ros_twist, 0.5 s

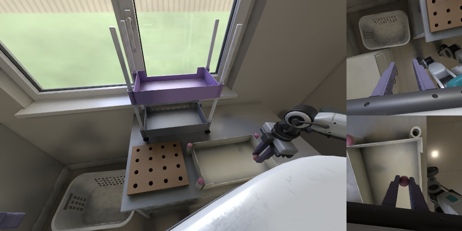R 206 -497 864, -1 1 -100, -86 50 2, 24. L 312 279 1052, 8 -3 -100, -34 -94 0, 44. Base. Head -25 44. Camera 144 -35 1373, 65 -31 -69, -42 -91 0

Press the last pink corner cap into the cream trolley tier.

right_twist: {linear: {x: -0.124, y: -0.170, z: 0.000}, angular: {x: -0.01, y: -0.03, z: 0.00}}
right_gripper: {position: 0.001}
left_twist: {linear: {x: 0.000, y: 0.000, z: 0.000}, angular: {x: 0.00, y: 0.00, z: 0.00}}
left_gripper: {position: 0.044}
cmd_vel: {linear: {x: 0.000, y: 0.000}, angular: {z: 0.000}}
head: {pan: 0.00, tilt: 0.00}
